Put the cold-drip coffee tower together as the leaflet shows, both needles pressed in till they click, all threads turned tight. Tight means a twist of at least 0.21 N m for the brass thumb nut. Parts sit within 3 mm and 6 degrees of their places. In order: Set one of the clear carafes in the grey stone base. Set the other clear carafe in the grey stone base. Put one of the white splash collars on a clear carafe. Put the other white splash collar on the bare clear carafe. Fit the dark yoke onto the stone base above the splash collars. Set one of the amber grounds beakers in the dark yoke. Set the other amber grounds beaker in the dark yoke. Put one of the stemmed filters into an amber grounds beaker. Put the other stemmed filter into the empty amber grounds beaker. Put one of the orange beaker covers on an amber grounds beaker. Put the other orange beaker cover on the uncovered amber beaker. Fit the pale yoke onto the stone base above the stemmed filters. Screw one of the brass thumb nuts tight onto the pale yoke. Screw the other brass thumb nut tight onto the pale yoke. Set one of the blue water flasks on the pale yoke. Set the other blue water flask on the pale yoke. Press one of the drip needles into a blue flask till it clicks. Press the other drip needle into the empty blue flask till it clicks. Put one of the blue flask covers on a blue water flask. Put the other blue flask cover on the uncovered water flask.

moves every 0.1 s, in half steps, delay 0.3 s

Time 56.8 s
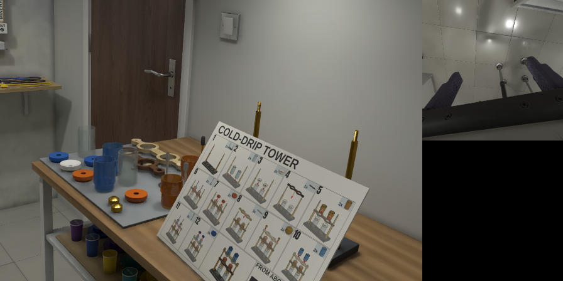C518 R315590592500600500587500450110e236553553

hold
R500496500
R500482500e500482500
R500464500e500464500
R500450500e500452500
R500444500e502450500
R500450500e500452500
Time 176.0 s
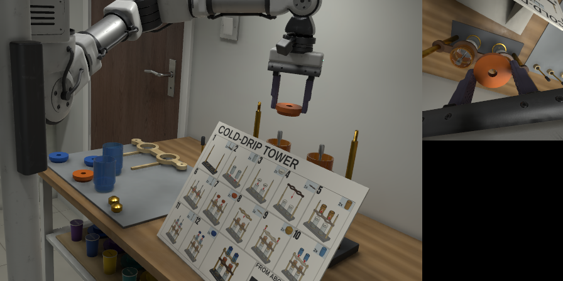C518 R552563497499600500405499531057e465516520

R527542494
R512538498500500498500
R504524501
hold
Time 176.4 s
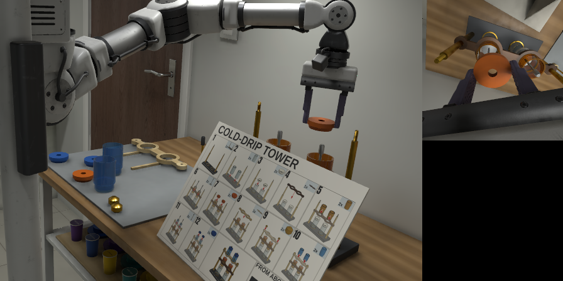C518 R567570491499600500405499531057e479520512

hold
hold
R500508500
R500518500
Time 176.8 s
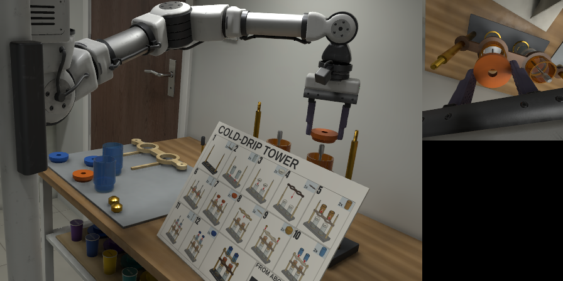C518 R569575491500600500405500531057e480522513

R500528502
R500530502e499522508
R500536502
R500540500
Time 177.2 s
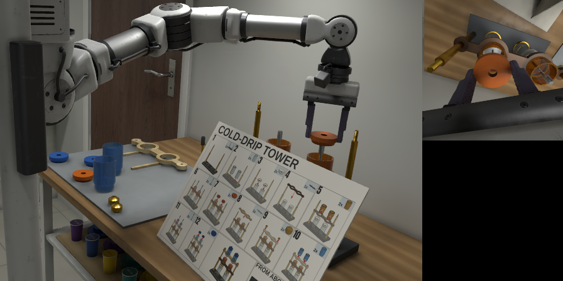C518 R569577491500600500405500531057e480523513

R500534500
R500524500
R500512500
hold
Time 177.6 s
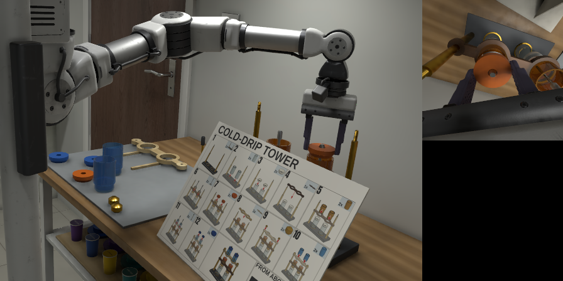C518 R569585491500600500405500531057e481528514

R500502500
hold
R500502500500500500518
hold
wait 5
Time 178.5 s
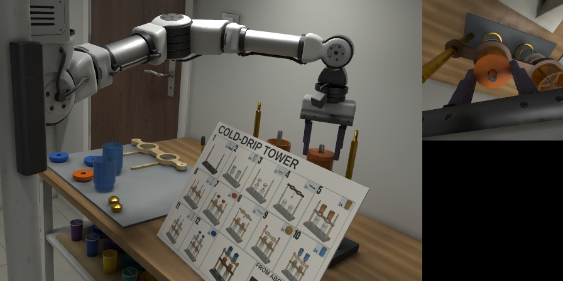C518 R569587491500600500405500531057e481529515

hold
R500496500
R500482500
R500462500500502500500
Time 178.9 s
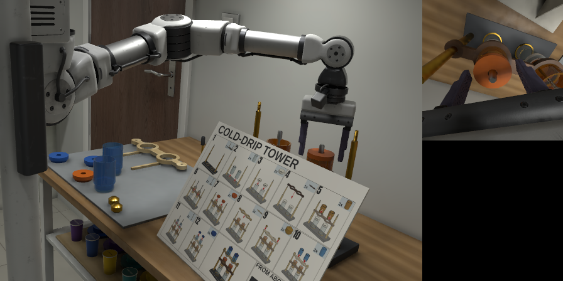C518 R569587491500600500405500531075e481529515

R493434505500506500500
R482416510500512500500
R464420525500516500500
R446444539500520500500
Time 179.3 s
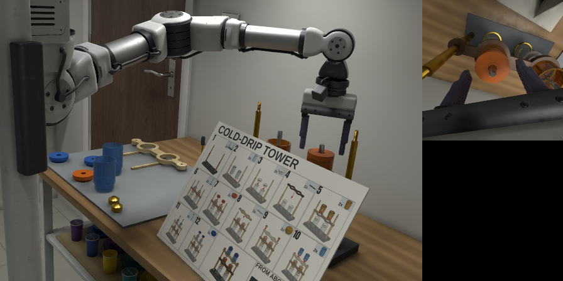C518 R569582491500600500405500532075e481527514

R427478554500522500500
R412506562500522500500
R406526565500522502500
R406532563500524502500
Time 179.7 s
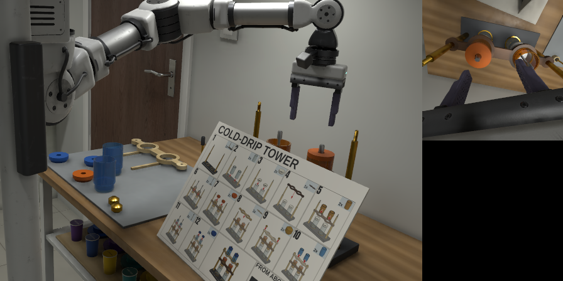C518 R560568497500600500410500543075e474520516

R406534561500524500500
R404534561500524500500
R403532559500524502500
R403532555500526502500
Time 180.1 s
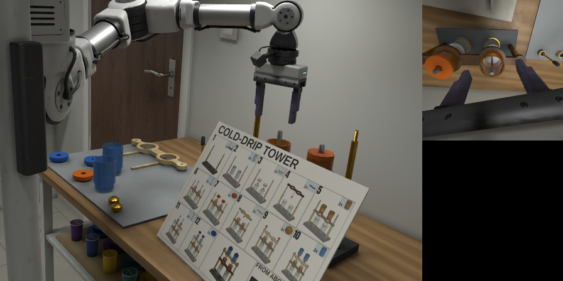C518 R541573511500600500418500557075e454522526

R401534552500526500500
R399534552500526500500e398534507
R399532552500528502500
R400532550500528502500
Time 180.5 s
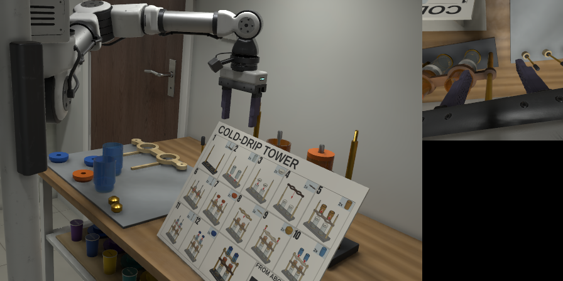C518 R522580523500600500430500571075e433526532

R398534546500528502500
R395534543500526500500
R395534541500526500500
R395534539500526500500
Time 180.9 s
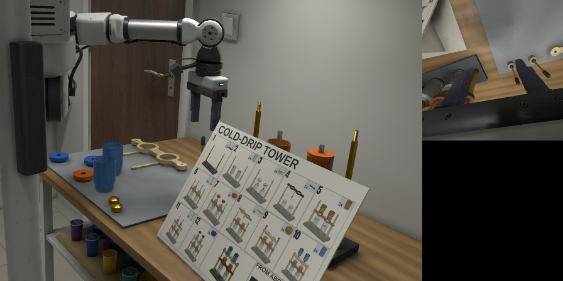C518 R501586534500600500445500584075e412532532

R394532537500526502500
R394532537500526502500
R392532533500526502500
R392534531500524500500
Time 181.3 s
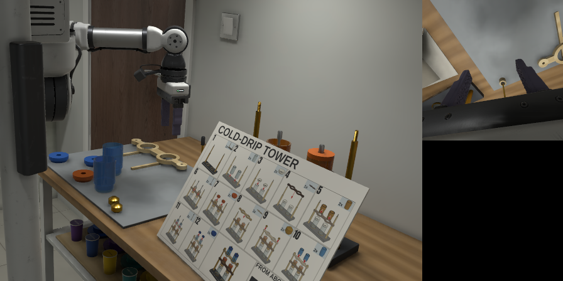C518 R479593542501600500462500593075e391538527

R391532529500522500500
R391532529500522500500
R391532527500520502500
R391536525502518502500
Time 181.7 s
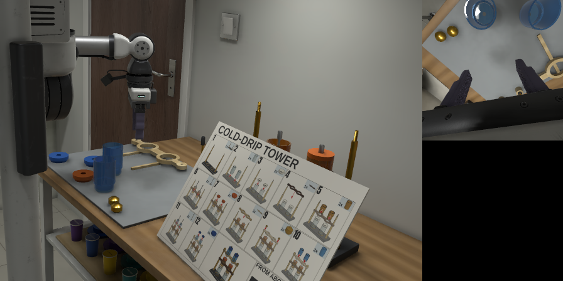C518 R457600549500600500479500598075e374543517

R398542521502518500500
R406552519500516500500
R429560514500514500500e471536461
R452564509500512500500
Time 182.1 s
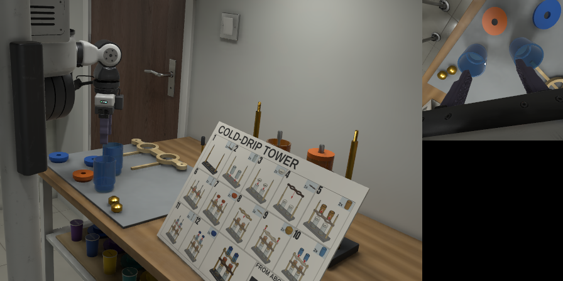C518 R434607555500600500494500600075e360547505

R477556505500510502500
R492542503
R500524500
R500510500
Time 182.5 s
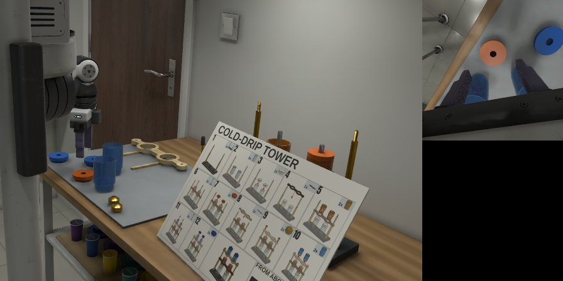C518 R421620558500600500504500600075e353554497

hold
hold
R500516500500500498500
R500534502
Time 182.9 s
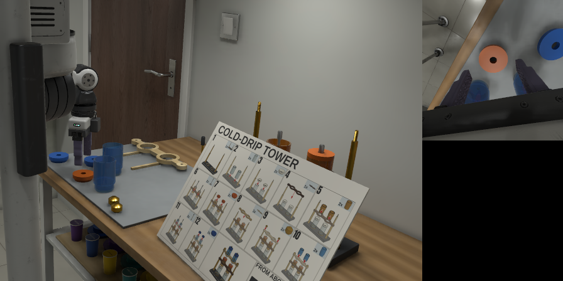C518 R421624558499600500505500600075e354556497

R500548502
R502552502
R502542500
R500530500
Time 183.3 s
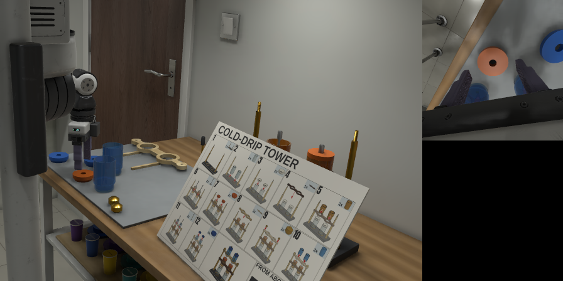C518 R421629558500600500505500600075e354558496

R500514500
R500506500
hold
R500500500500500500476
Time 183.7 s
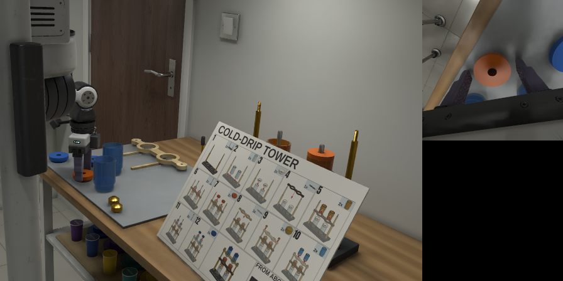C518 R421637558500600500505500600075e354562497

hold
hold
hold
hold
hold
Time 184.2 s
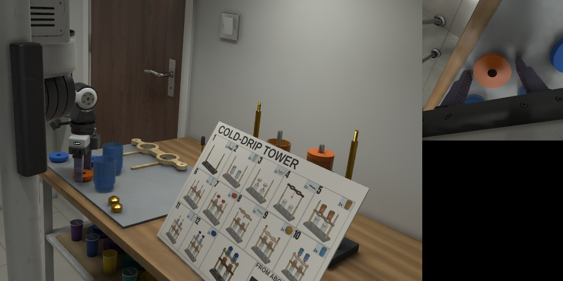C518 R421637558500600500505500600068e355563497

hold
R500500500500500500490
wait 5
R500482500
R500460500
R502430498e494472497
R508408497
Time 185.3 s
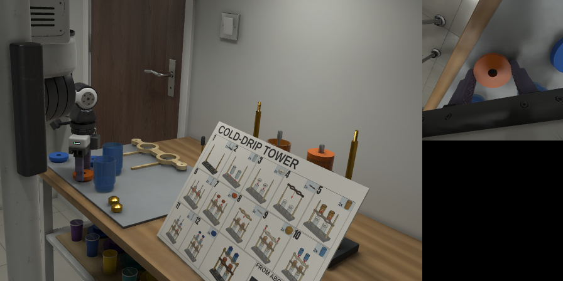C518 R421637558500600500505500600057e355563497

R517394492
R528388490
R540390486
R553396482
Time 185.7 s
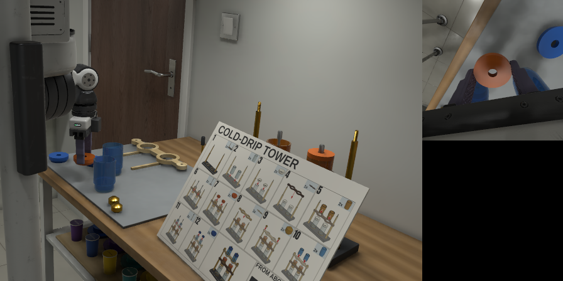C518 R422621558500600500505500600057e354557497

R566406477
R576414475
R587426470
R596438467
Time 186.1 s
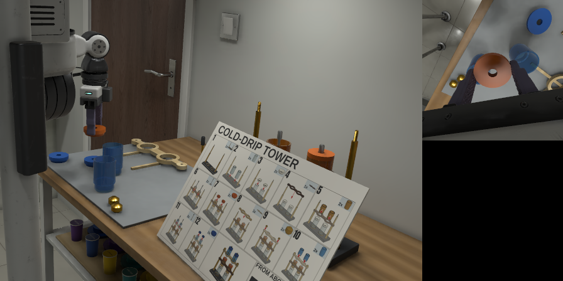C518 R431599554500600500505500600057e356545500

R602448466e563470554
R604456465
R606464463
R608468463
